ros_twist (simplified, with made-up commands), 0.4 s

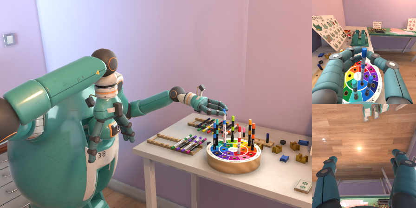R 303 -189 334, 0 0 -100, 18 98 0, 126, tips 0 -75 146, 12 74 147, -12 74 147. L 430 440 225, 96 -21 -17, -21 -98 0, 7, tips 0 13 145, 12 -12 146, -12 -12 146. Base. Camera 829 -924 764, -44 84 -33, 89 45 -5

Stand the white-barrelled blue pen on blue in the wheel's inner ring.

right_twist: {linear: {x: 0.000, y: 0.000, z: 0.000}, angular: {x: 0.00, y: 0.00, z: 0.00}}
right_gripper: {position: 0.126}
right_thumb: {thumb_x: 0.000, thumb_y: 0.000, thumb_z: 0.000}
right_index: {index_x: 0.000, index_y: 0.000, index_z: 0.000}
right_middle: {middle_x: 0.000, middle_y: 0.000, middle_z: 0.000}
left_twist: {linear: {x: 0.002, y: 0.001, z: -0.011}, angular: {x: -0.03, y: 0.08, z: 0.00}}
left_gripper: {position: 0.000}
left_thumb: {thumb_x: 0.000, thumb_y: 0.000, thumb_z: 0.000}
left_index: {index_x: 0.000, index_y: 0.000, index_z: 0.000}
left_middle: {middle_x: 0.000, middle_y: 0.000, middle_z: 0.000}
cmd_vel: {linear: {x: 0.000, y: 0.000}, angular: {z: 0.000}}
